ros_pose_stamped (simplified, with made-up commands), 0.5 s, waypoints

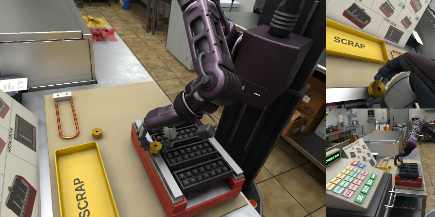R 531 -20 115, 0 0 -100, 53 -85 0, 28, tips 13 18 104, 20 60 105, 6 58 105, -8 34 55, -18 33 50. Base. Camera 797 207 484, -62 -51 -60, -70 71 11
pose: {position: {x: 0.5313, y: -0.0200, z: 0.1151}, orientation: {x: -0.962, y: -0.275, z: 0.000, w: 0.001}}
gripper: {position: 0.0282}
thumb: {thumb_x: 0.0131, thumb_y: 0.0181, thumb_z: 0.1043}
index: {index_x: 0.0197, index_y: 0.0597, index_z: 0.1052}
middle: {middle_x: 0.0056, middle_y: 0.0581, middle_z: 0.1051}
ring: {ring_x: -0.0082, ring_y: 0.0340, ring_z: 0.0553}
little: {little_x: -0.0175, little_y: 0.0325, little_z: 0.0497}
base: {forward: 0.0000, left: 0.0000, turn_left: 0.000}

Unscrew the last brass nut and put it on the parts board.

pose: {position: {x: 0.5298, y: -0.0200, z: 0.1151}, orientation: {x: -0.853, y: -0.522, z: 0.006, w: 0.001}}
gripper: {position: 0.0079}
thumb: {thumb_x: 0.0144, thumb_y: 0.0400, thumb_z: 0.0984}
index: {index_x: 0.0189, index_y: 0.0480, index_z: 0.1025}
middle: {middle_x: 0.0048, middle_y: 0.0474, middle_z: 0.1014}
ring: {ring_x: -0.0083, ring_y: 0.0342, ring_z: 0.0547}
little: {little_x: -0.0175, little_y: 0.0325, little_z: 0.0487}
base: {forward: 0.0001, left: 0.0000, turn_left: 0.000}
